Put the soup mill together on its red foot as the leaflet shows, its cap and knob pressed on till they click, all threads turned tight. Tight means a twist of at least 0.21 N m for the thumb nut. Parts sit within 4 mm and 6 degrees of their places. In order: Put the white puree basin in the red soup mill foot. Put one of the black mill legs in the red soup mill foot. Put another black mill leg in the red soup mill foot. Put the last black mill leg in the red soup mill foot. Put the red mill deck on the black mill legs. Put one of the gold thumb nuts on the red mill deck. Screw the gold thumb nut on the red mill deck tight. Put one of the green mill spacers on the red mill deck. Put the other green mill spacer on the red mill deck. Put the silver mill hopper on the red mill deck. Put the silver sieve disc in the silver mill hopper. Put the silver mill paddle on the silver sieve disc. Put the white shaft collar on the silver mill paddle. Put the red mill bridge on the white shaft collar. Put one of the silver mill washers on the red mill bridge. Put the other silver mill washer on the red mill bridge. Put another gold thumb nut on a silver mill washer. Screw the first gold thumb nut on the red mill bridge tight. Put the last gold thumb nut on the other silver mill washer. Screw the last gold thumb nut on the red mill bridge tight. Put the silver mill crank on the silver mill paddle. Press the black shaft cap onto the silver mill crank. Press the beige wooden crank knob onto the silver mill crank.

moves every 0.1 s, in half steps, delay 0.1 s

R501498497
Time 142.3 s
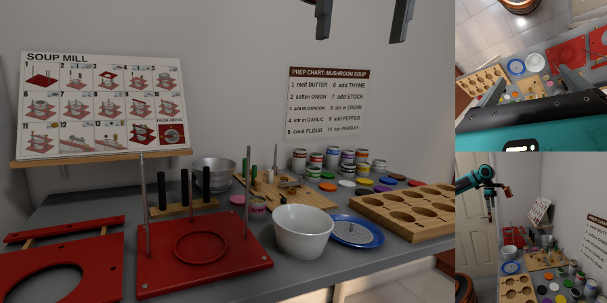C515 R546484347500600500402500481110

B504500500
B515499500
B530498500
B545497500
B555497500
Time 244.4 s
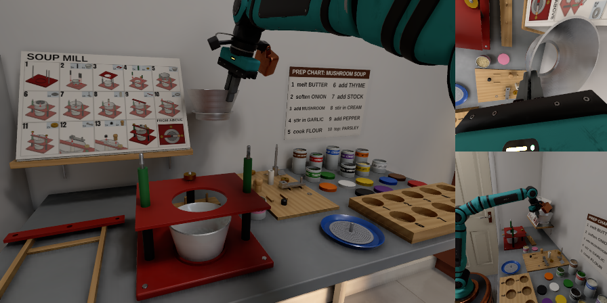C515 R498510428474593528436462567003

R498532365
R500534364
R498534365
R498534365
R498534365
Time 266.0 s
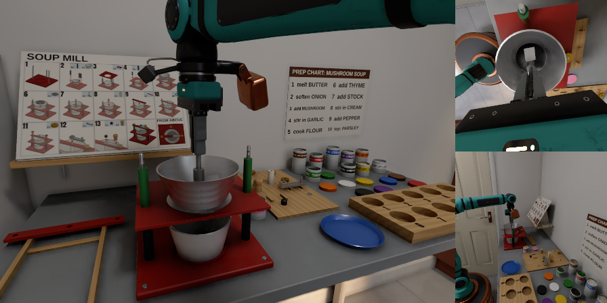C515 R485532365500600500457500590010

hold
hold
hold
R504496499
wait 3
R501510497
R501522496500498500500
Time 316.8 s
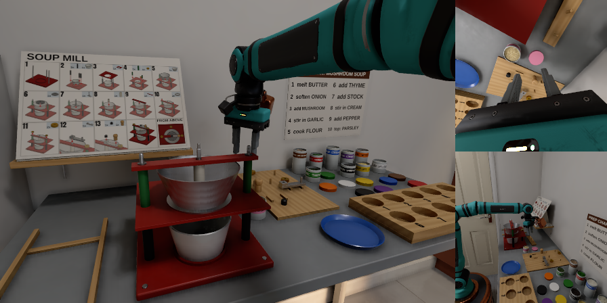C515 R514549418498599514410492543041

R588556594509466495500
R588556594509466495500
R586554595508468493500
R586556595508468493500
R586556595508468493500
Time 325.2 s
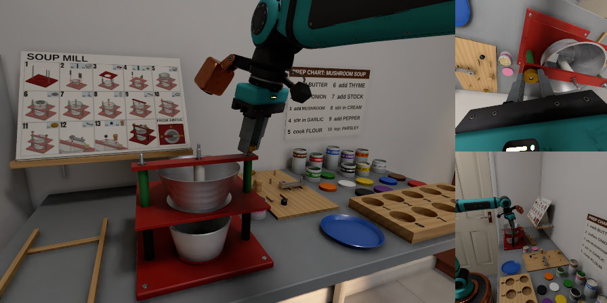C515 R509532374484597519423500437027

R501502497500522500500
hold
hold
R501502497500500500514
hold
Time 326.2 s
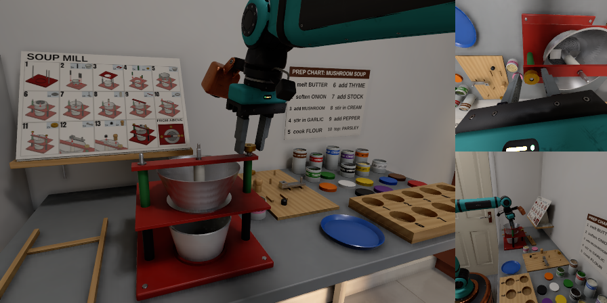C515 R510533374492599512417500444041

R494500500474500483500
R485498507
R485498500494500495500
R499498484
R513498462
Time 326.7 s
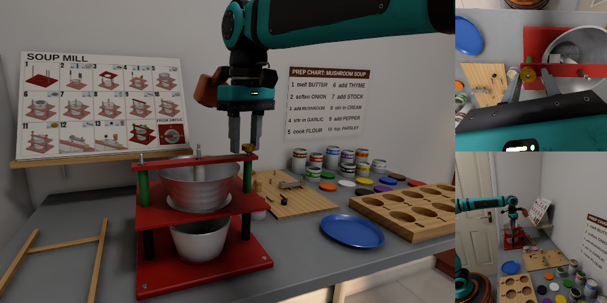C515 R508533375500600500417500445041

R519498452
R501496449
R472496452
R451496471
R442498503
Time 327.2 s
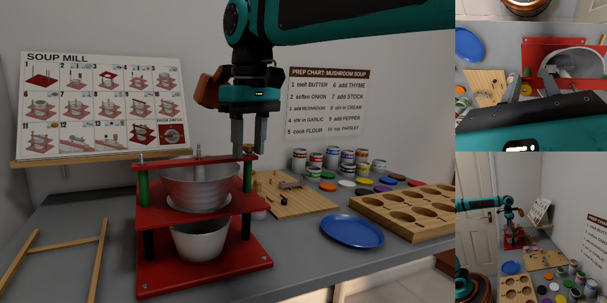C515 R508533365500600500417501445041

R451500532
R463500556
R493500559
R527498552
R553498528
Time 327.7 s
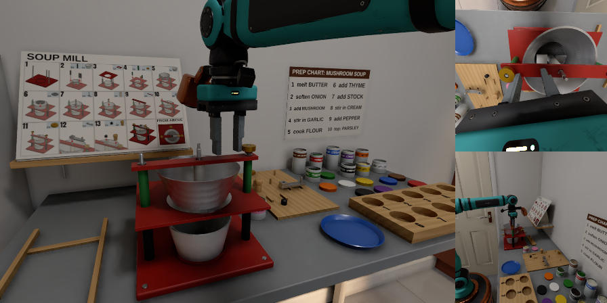C515 R499533374500600500417500444039

R564498497
R555498462
R541496437
R509496436
R477496446
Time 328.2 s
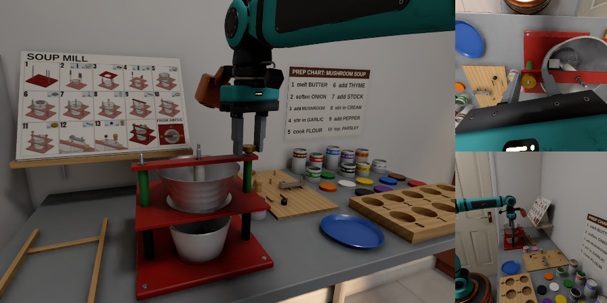C515 R510533368500600501417500444043

R451498471
R442498503
R454500533
R465500555
R495500558
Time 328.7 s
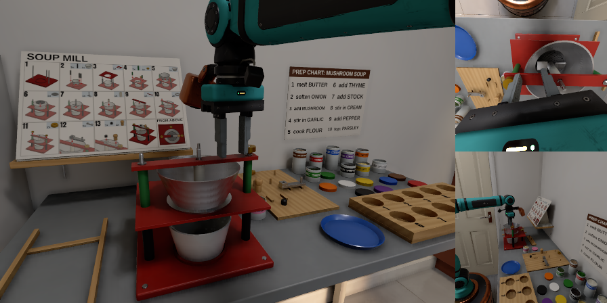C515 R500533369501600500417500445039

R527498552
R553498530
R563498495
R555498460
R541496437
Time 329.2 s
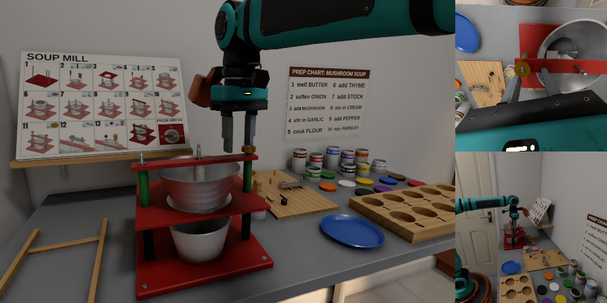C515 R507533374500600500417500444043

R509496436
R477496446
R453498469
R442498503
R454500533
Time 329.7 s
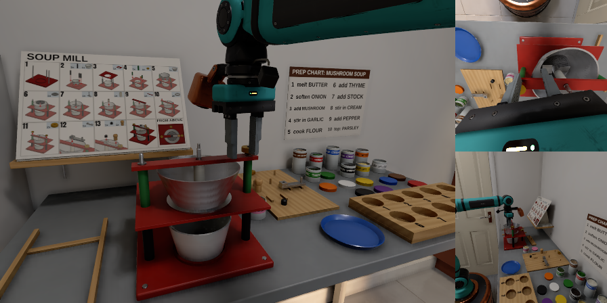C515 R504533364501600500417501445040

R465500555
R494500567
R525498572
R554498546
R568498498
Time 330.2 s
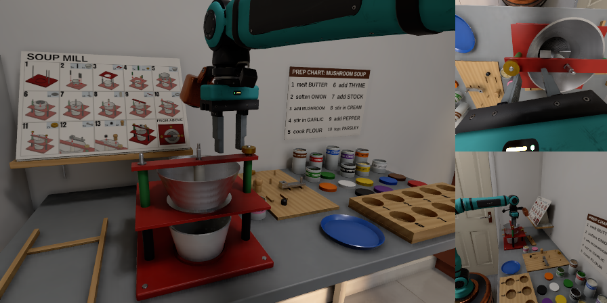C515 R503533378500600499417500445041

R556496466
R536496468502500499460
hold
hold
hold
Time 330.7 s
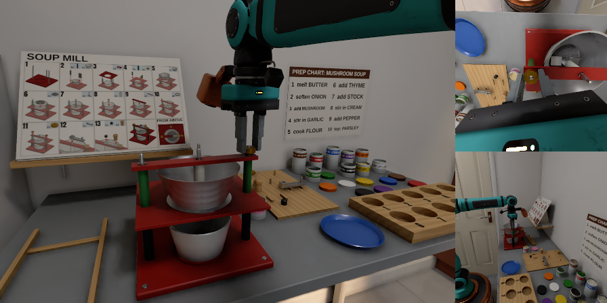C515 R510533373500600500417500445029

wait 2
R500500500500546500500
R501500497500592500500
R501500497500628500500
R502500499500636500500
R502500499500636500500
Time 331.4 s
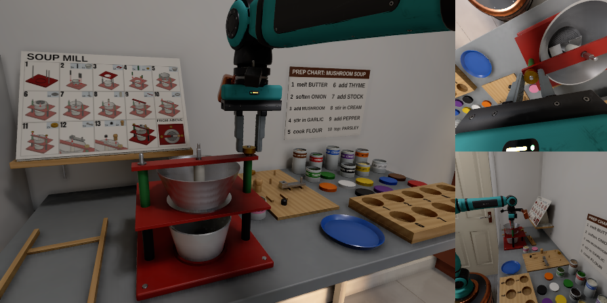C515 R510533373500600500400500503029

R502500499499636498500
R502500499499638498500
R502498499499638498500
R502498499499638498500
R503498497499630498500
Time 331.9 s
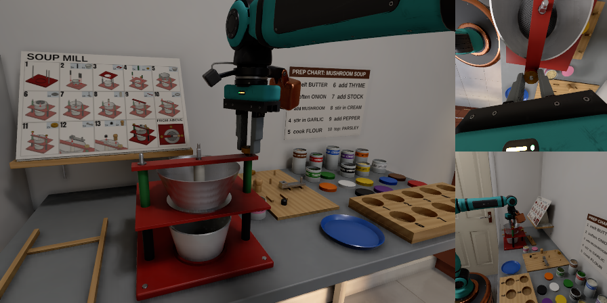C515 R510533374500600500450500587028

R503498497500592500500
R501498497500550500500
hold
hold
hold
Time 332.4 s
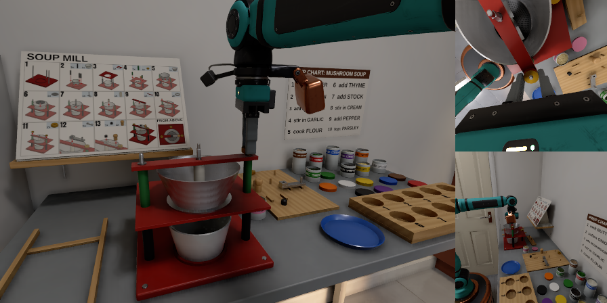C515 R510533374500600500490500599029

R501498497498544501500
R501498497498580501500
R501498497498578501500
R501498497500544500500
hold
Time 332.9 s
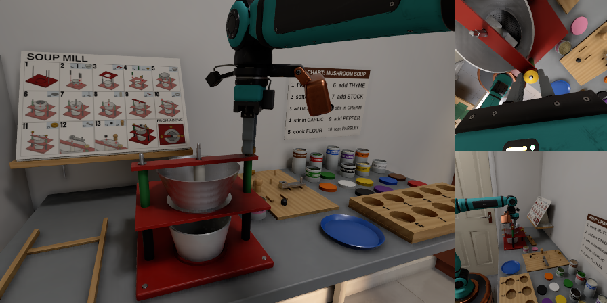C515 R510533374500600500526500596028

hold
hold
R501498497500502500513
hold
hold
hold
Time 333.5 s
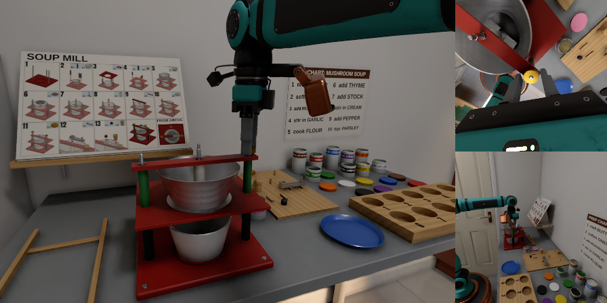C515 R510533374500600500528500596041

hold
hold
R502466499500498500500
R501436504500494500500
R505426522502472499500
R507444542502448499500
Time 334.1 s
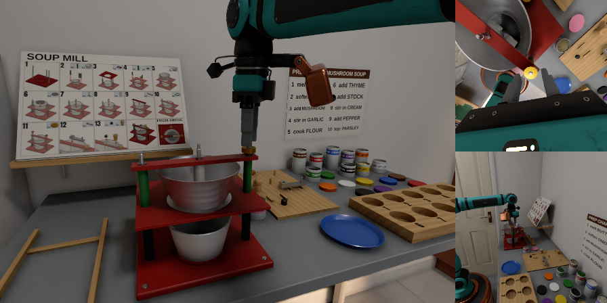C515 R510525375500600500524500597041

R510480558503426497500
R510510566503418497500
R512528565503414497500
R513536567503414497500
R513536569505414494500
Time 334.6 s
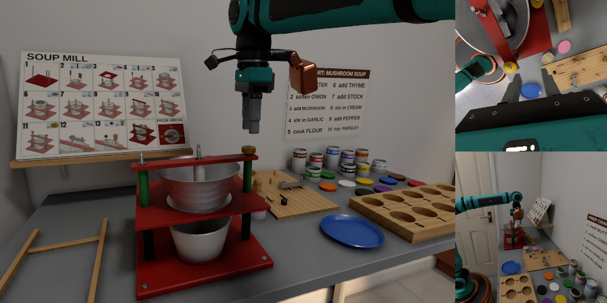C515 R512526388501600502466499594041

R511538568505416494500
R511538568505416494500
R513538567503416495500
R513536569503416495500
R513536567504416492500
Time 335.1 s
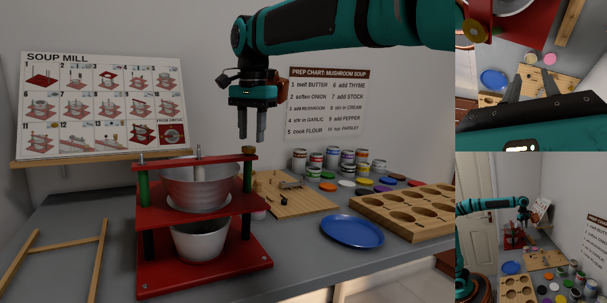C515 R514534404503600505416500555041

R511536568504416492500
R511536568504414492500
R511536568501414491500
R511536568501414491500
R513536567501416491500
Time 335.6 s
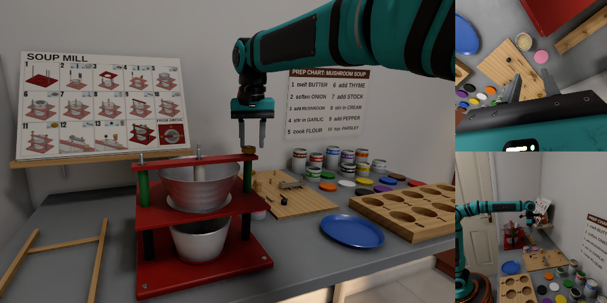C515 R516543419505600508400505494041

R513536567501416491500
R513536567501416489500
R511536568501416489500
R511536568501416489500
R511536568500416487500
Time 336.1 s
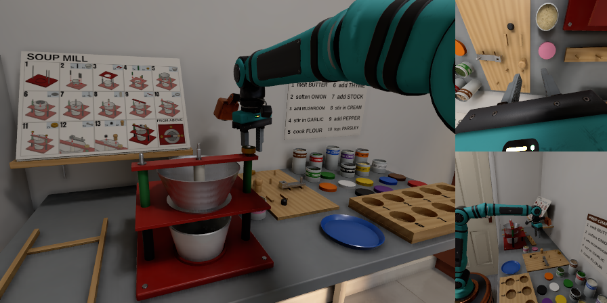C515 R518551434506599512424512436041

R513536567500416487500
R511534568498416488500
R511536570498416488500
R511536568498416486500
R511536570500416485500
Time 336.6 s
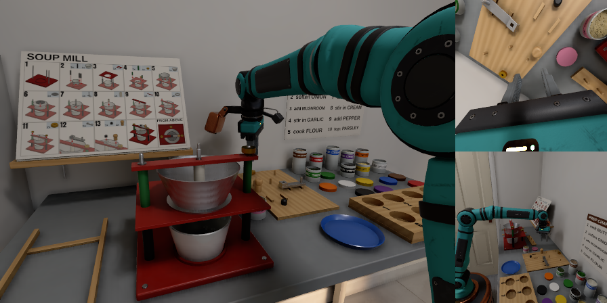C515 R520559449507599515479516404041

R513534567499416484500
R513536567499416484500
R511536568499416484500
R511536568497416484500
R511536568497418482500
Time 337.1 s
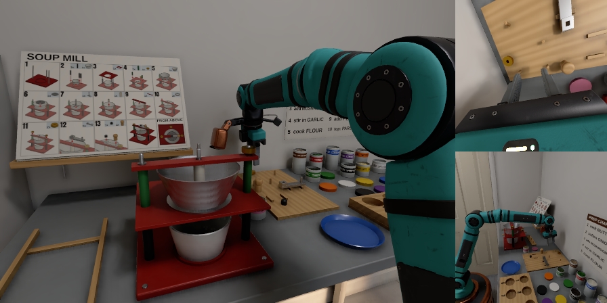C515 R522568464508598518542513410041

R510534566497420482500
R509534564497424482500
R508532554498436486500
R507532542499452490500
R503522524500474494500
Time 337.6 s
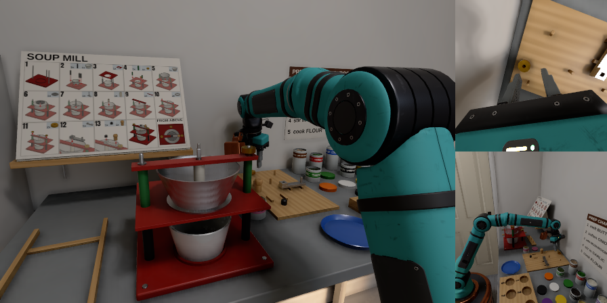C515 R524576477509598520583504444041

hold
hold
hold
R497518505
R493536513
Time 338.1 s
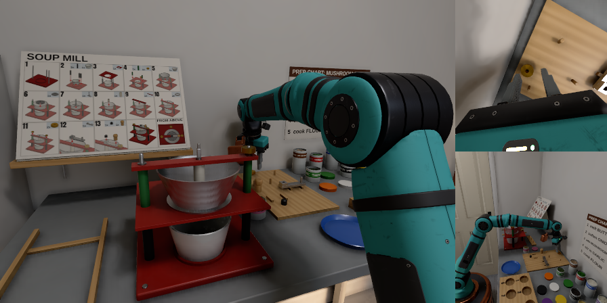C515 R524577479509597521585503448041

R492544515
R493534513
R497516505
hold
hold
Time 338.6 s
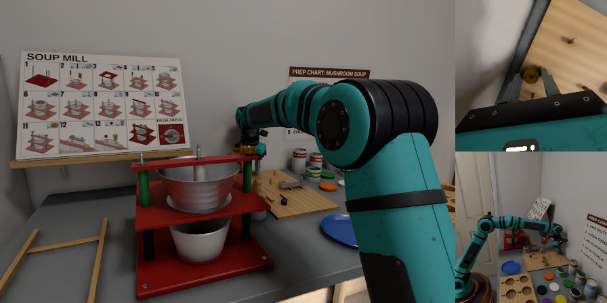C515 R523585481509597521585503447041

R501496497500500500460
hold
hold
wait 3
R503466491
R507434481
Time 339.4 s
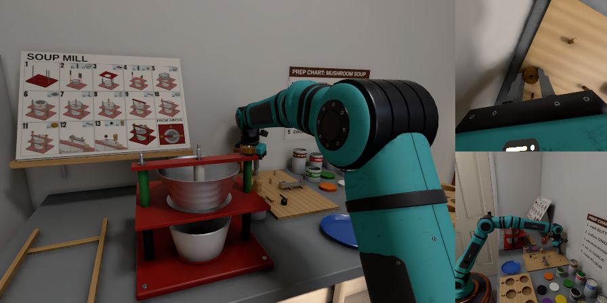C515 R523584481509597521585503447029

R507394477
R504376474
R489378459
R474392437
R455416409
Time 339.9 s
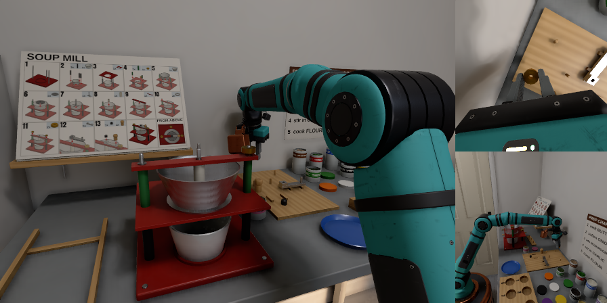C515 R524565477509597521585503448029

R445440391
R438454383
R437458379
R435458380
R435458380
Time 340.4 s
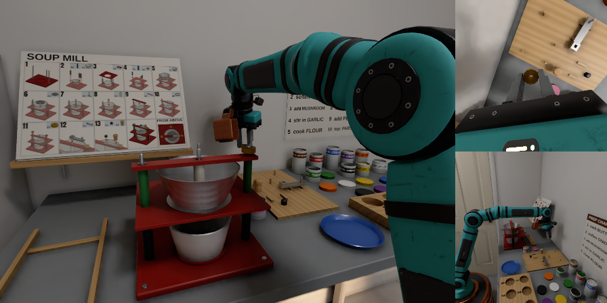C515 R511551452510597521585503447029

R438458381
R438458381
R437460379
R437460379
R437458379
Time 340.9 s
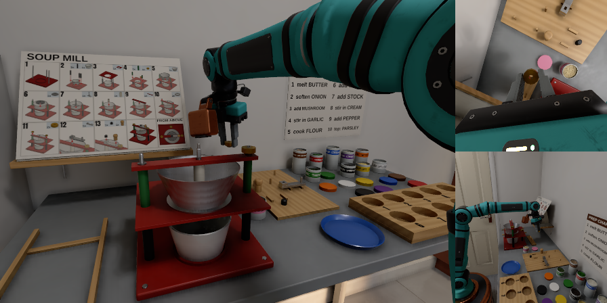C515 R497542427510597521585503447029

R438458381
R438458381
R440460381
R437458379
R437458379
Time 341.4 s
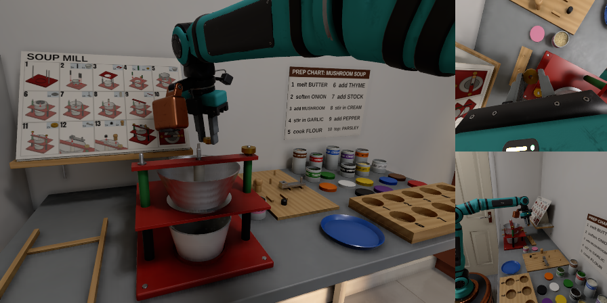C515 R484534401510597521585503447029

R438458381
R438460381
R438460381
R437460379
R440462382
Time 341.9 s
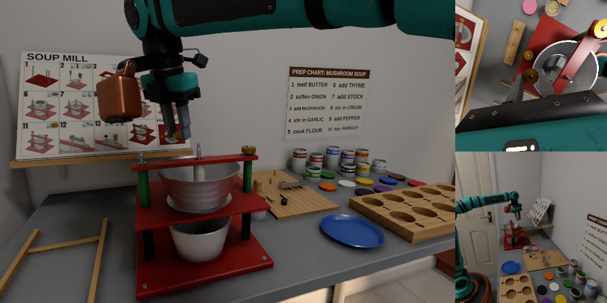C515 R470526376510597521585503447029

R443468390
R457496417
R473520446
R490528474
hold
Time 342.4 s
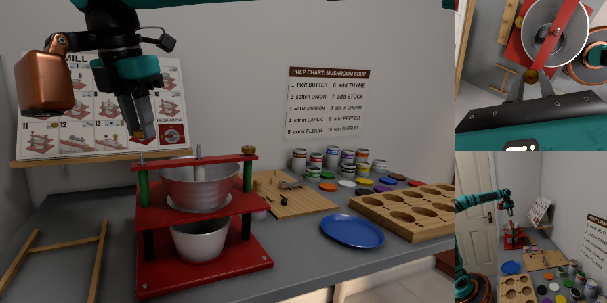C515 R461523357510597521585503447029

hold
hold
hold
R502508499
R502516499
R502522499
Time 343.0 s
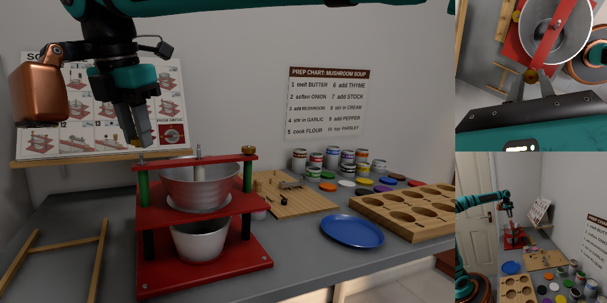C515 R460526356509597521585503447029

R501516497
R503510497
R501504497
hold
hold
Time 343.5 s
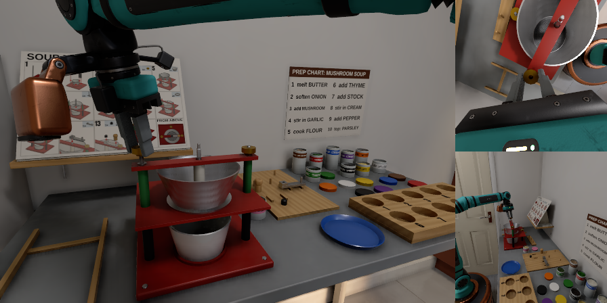C515 R460530356510597521585503447029

R502508499
R502516499501508502500
R502516499501544502500
R501508497500586500500
R501500497500618500500
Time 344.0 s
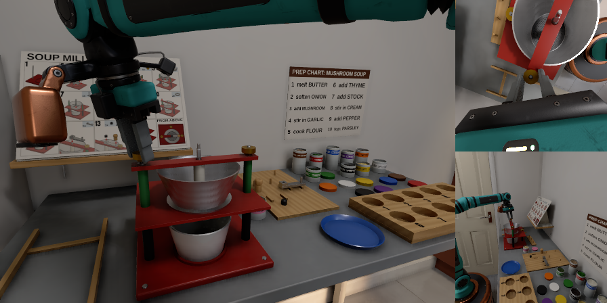C515 R460532356514597518572503430029

R501500497503624501500
R501500497503590501500
hold
hold
hold
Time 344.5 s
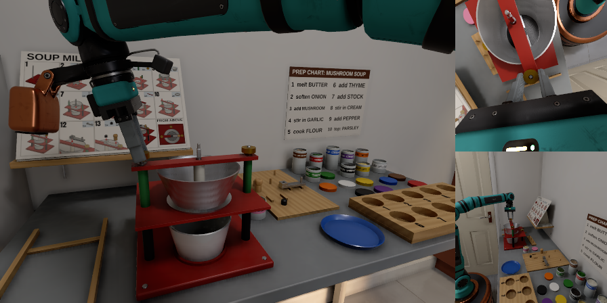C515 R460532356522597508522503402029

hold
R501500497501500502512
hold
hold
hold
R504498499499500509500
